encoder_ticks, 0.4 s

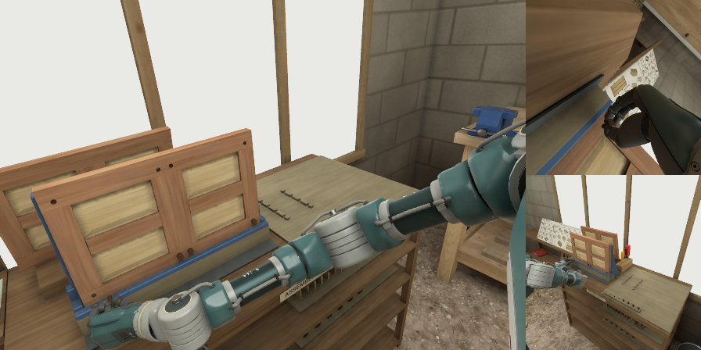R joints 51 4 -76 68 -25 -46 -18, 707 118 87, 93 -36 -9, 32 90 -31, 4, tips 15 37 124, 24 58 126, 6 55 124, -10 43 56, -22 42 51. Torso joints 710. Base. Camera 174 297 567, 53 -73 -43, -83 -55 -8
2624,2096,1184,2824,1761,1524,1846,4,15,37,124,24,58,126,6,55,124,-10,43,56,-22,42,51,710,0,0,2048

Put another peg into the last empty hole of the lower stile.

2633,2042,1172,2723,1679,1568,1879,0,18,50,120,22,48,122,6,51,122,-10,42,56,-21,41,52,710,0,0,2048
